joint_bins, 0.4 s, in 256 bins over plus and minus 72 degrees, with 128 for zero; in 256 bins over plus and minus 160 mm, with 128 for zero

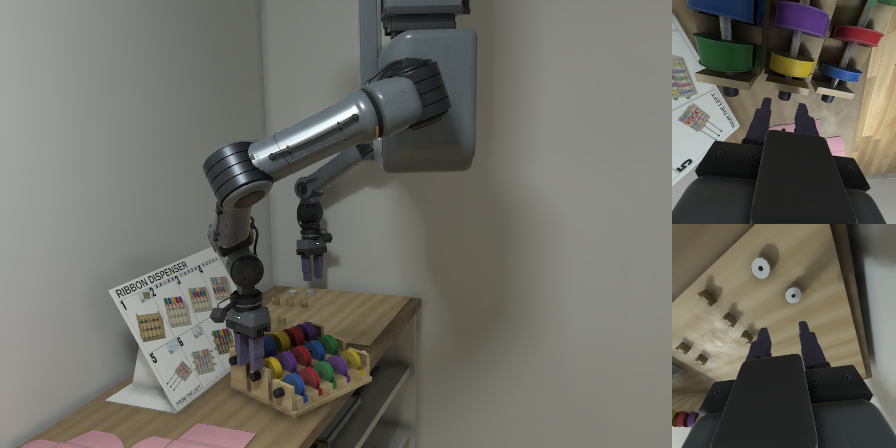R joints -3 67 -20 55 -62 -2 99, 251 -667 82, -1 10 -99, -67 -74 -7, 42. L joints 70 16 -116 90 -58 -19 27, 377 72 105, 0 0 -100, -70 72 0, 36. Torso joints 761. Base. Camera 205 1434 677, -2 -98 -20, -100 2 -3

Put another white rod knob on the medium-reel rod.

145 121 117 108 133 123 109 113 128 128 128 128 128 128 128 97 128 128 128 128
